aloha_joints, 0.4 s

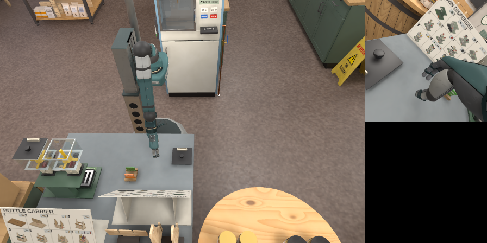R joints 84 46 112 -14 0, 135 -549 838, 0 0 -100, 11 -99 0, 40, tips 15 19 125, 24 74 126, 6 75 125. Torso joints 664. Base. Camera 404 -1338 2067, -8 64 -76, 100 6 -5
[1.464, 0.795, 1.948, -0.245, -0.001, 0.42, 0.015, 0.019, 0.125, 0.024, 0.074, 0.126, 0.006, 0.075, 0.125, 0.664, 0.000, 0.000, 0.000]

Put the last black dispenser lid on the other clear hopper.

[1.464, 0.795, 1.948, -0.245, 0.000, 0.42, 0.015, 0.019, 0.125, 0.024, 0.074, 0.126, 0.006, 0.075, 0.125, 0.664, 0.090, 0.000, -0.004]
